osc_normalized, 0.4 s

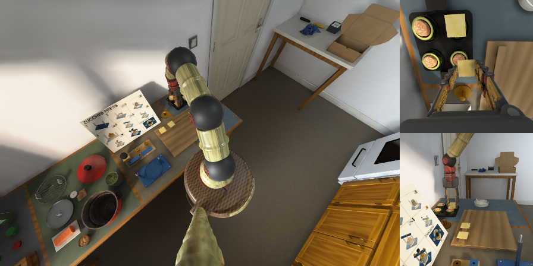R 642 -286 77, -1 0 -100, -100 9 1, 46. Base. Camera 22 140 986, 28 -33 -90, -75 -66 0

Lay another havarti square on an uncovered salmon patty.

[0.101, -0.088, -0.020, 0.004, -0.004, 0.000, 0.34, 0.000, 0.000, 0.000]
